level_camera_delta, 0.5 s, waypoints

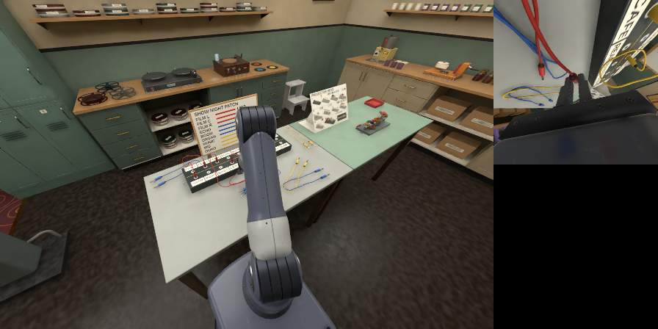R 91 680 661, 43 68 59, -61 -27 75, 13. Base. Head -31 45. Camera 762, 0 71 71, 100 0 0

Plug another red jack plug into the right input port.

R468480375514556550487 B500500500
